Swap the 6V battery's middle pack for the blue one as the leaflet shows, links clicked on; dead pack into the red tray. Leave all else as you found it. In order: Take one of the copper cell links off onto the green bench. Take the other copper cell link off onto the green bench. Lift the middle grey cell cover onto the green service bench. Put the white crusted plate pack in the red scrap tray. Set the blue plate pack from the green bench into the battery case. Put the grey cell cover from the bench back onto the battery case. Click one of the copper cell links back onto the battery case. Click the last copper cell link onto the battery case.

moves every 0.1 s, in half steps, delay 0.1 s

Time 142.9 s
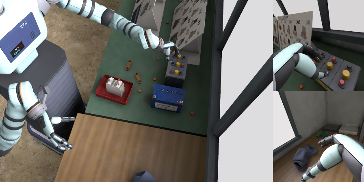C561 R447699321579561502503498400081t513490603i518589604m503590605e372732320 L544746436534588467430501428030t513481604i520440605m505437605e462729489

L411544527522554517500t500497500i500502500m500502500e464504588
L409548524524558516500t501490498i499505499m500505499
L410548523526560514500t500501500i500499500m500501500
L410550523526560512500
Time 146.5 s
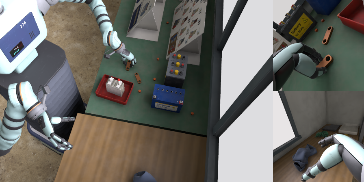C561 R447699321579561501503498400081t513490603i518589604m503590605e372732320 L492783451500600500403500523015t513475604i520448605m505448605e440728525

Lt500489497i499506498m500506498
L498492502t500492498i500505499m501504498
L498474502t500493498i500504499
L508450499t500493499m500503499
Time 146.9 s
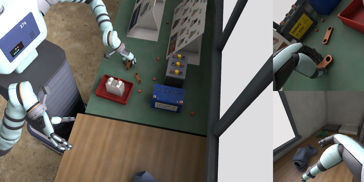C561 R447699321579561501503498400081t513490603i518589604m503590605e372732320 L492781451500600500403500523016t512476604i520448605m506448605e440727525

L523428495t500494499i499503499
L544414491
L573410485
L596414482t501495499i500502500m500502499
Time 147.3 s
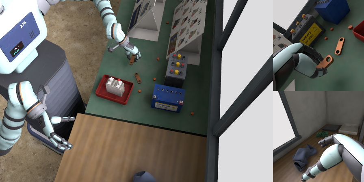C561 R447699321579561501503498400081t513490603i518589604m503590605e372732320 L503764449500600500403500523017t512477604i520448605m505448605e449721523

L610424480500502500500t501496499
L619436478
L621444476t500497499i500501499m500502499
L623454476m500501499
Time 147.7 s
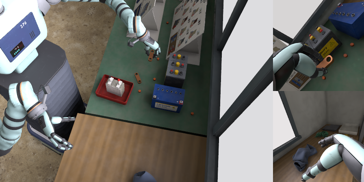C561 R447699321579561501503498400081t513490603i518589604m503590605e372732320 L529750444499600500403499524017t513477604i520447605m505448605e463714510

L625462477
L614470479t500494498i499503499m500503499
L598482481t501489497i499505498m500505498
L577494486t501486496i499507498m499507497
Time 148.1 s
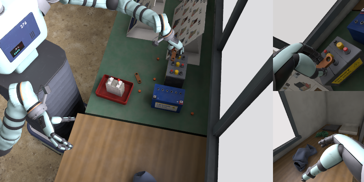C561 R447699321579561501503498400081t513490603i518589604m503590605e372732320 L555744439498600499403498524016t512476604i520447605m506447605e474708490

L550504491t501485496i499508498m499508497
L525506496
L508502499
Lt501487496i499507498m500507498
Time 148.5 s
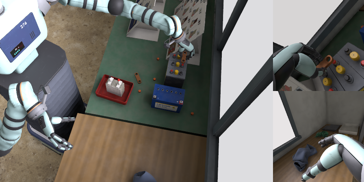C561 R447699321579561501503498400081t513490603i518589604m503590605e371731320 L563745437499600499403499524015t512476604i520448605m505448605e477705481

Lt501488497i499506498m500506498
Lt501490497i499505498m500505498
Lt501492498i499504499m500504498
L496498499t501494499i500503500m500503499
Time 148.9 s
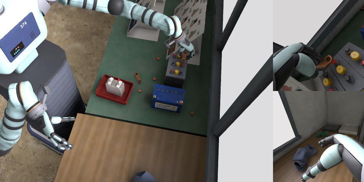C561 R447699321579561501503498400081t513490603i518589604m503590605e371732320 L563746438500600500403500524016t512476604i520448605m505448605e477705481

L496504499500496500500
L496510499500490500500i500503499
L496516499500490500500t500495499i499502499m500502499
L496520499t500497499i499501499
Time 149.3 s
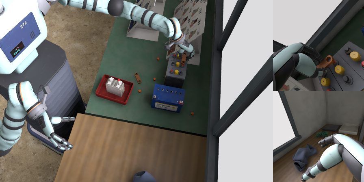C561 R447699321579561501503498400081t513490603i518589604m503590605e372732320 L563749437500600500402500519017t512477604i520448605m506448605e476706480

L498516500t500498499m500501499
L498512500
L496508499t501494499i500502499m500503499
L496506501t501489497i500505498m499505498
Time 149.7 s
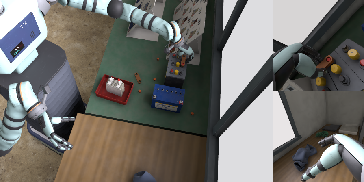C561 R447699321579561501503498400081t513490603i518589604m503590605e372732320 L563753437500600500402500519017t512477604i519447605m506447605e476708480

L496504501t502480493i499509497m499509496
L496500499t503472489i498513496m499513494
L498500500i498513495
L498504500i498514495m499513494
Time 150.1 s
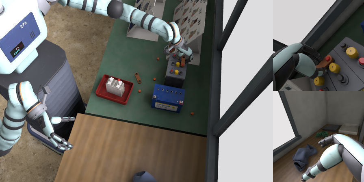C561 R447699321579561501503498400081t513490603i518589604m503590605e372732320 L563754437500600500402500519014t512475604i520448605m505448604e476708479

L496510499i498513495
L498516500m500513494
L498520502
L498522502
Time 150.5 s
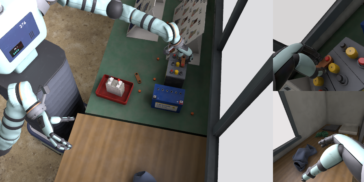C561 R446699321580561501503498400081t513490603i518589604m503590605e372732320 L563754437500600499402501519014t512475604i519449605m505449604e476708478

L498522502
hold
hold
L498510502
L498500502
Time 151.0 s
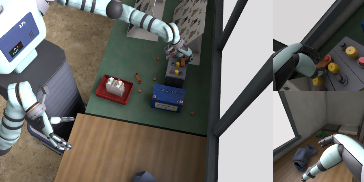C561 R446699321579561501503498400081t513490603i518589604m503590605e372732320 L563754437500600500402500519014t512475604i519449604m506449604e476708478

L498494500
L496488501
L496488499
hold
